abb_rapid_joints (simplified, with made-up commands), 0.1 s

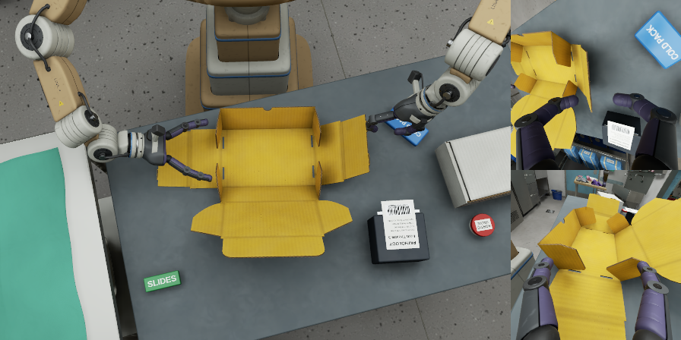R joints 57 36 -69 66 -51 41 106, 441 -112 85, -1 94 -35, 99 7 16, 126, tips 0 -75 146, 0 74 147. L joints 111 54 -114 96 -61 23 47, 431 304 156, 9 -37 -92, 1 93 -38, 47, tips 0 32 131, 0 -32 131. Torso joints 514. Base. Camera 789 0 1280, -24 1 -97, 3 100 0
T_ROB_R: MoveAbsJ [57.1,36.5,-68.9,66.0,-50.9,41.0,106.3], v10, fine, tool0;
T_ROB_R: g_MoveTo 126.1;
T_ROB_R: Set_thumb [0.0,-74.5,146.4];
T_ROB_R: Set_index [0.0,73.6,146.8];
T_ROB_L: MoveAbsJ [111.4,54.0,-114.1,96.2,-61.3,23.1,47.1], v10, fine, tool0;
T_ROB_L: g_MoveTo 47.2;
T_ROB_L: Set_thumb [0.0,31.9,130.6];
T_ROB_L: Set_index [0.0,-31.9,131.2];
Set_torso [514.2];
Set_base [0.0,0.0,0.0];

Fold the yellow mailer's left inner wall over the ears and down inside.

T_ROB_R: MoveAbsJ [55.3,33.4,-70.4,56.9,-51.3,46.3,107.8], v400, fine, tool0;
T_ROB_R: Set_thumb [0.0,-74.4,146.5];
T_ROB_R: Set_index [0.0,73.9,147.3];
T_ROB_L: Set_thumb [0.0,31.6,130.8];
T_ROB_L: Set_index [0.0,-32.6,130.9];
Set_base [0.1,0.2,0.0];
